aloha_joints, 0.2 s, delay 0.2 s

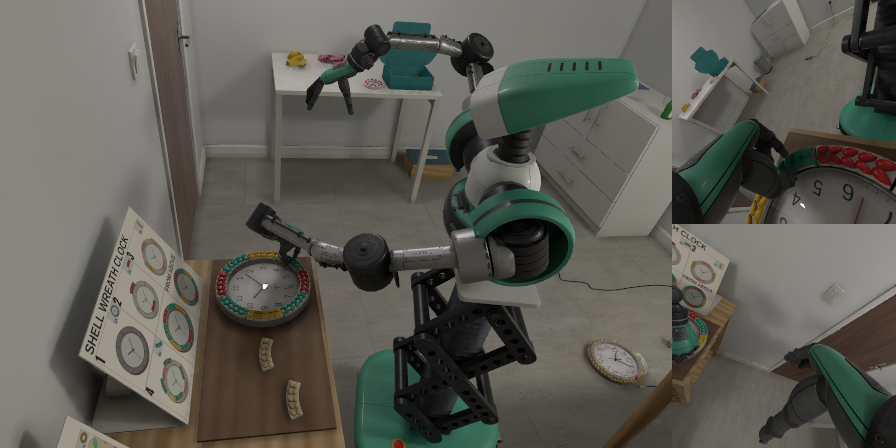R joints 3 115 22 117 101 -66 37, 442 -309 408, 0 0 -100, 100 0 0, 96, tips 15 -12 123, 21 106 124, 4 106 125, -13 107 122, -28 104 102. L joints 72 3 -80 42 107 -78 -90, 500 -53 53, -1 0 -100, 52 86 0, 11, tips 15 -28 124, 15 -64 125, 7 -44 67, -10 -41 59, -21 -41 54. Torso joints 317. Base. Camera 369 909 955, 1 -79 -62, -99 -9 10
[1.251, 0.057, -1.394, 0.738, 1.863, -1.356, -1.565, 0.11, 0.015, -0.028, 0.124, 0.015, -0.064, 0.125, 0.007, -0.044, 0.067, -0.010, -0.041, 0.059, -0.021, -0.041, 0.054, 0.055, 2.002, 0.383, 2.037, 1.758, -1.154, 0.642, 1.00, 0.015, -0.012, 0.123, 0.021, 0.106, 0.124, 0.004, 0.106, 0.125, -0.013, 0.107, 0.122, -0.028, 0.104, 0.102, 0.317, 0.000, 0.000, 0.000]

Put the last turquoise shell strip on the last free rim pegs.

[1.251, 0.059, -1.393, 0.743, 1.862, -1.356, -1.563, 0.14, 0.015, -0.027, 0.124, 0.015, -0.066, 0.125, 0.007, -0.044, 0.067, -0.010, -0.041, 0.060, -0.021, -0.041, 0.054, 0.055, 2.002, 0.383, 2.037, 1.758, -1.154, 0.642, 1.00, 0.015, -0.012, 0.123, 0.021, 0.106, 0.124, 0.004, 0.106, 0.125, -0.013, 0.107, 0.122, -0.028, 0.104, 0.102, 0.317, 0.000, 0.000, 0.000]
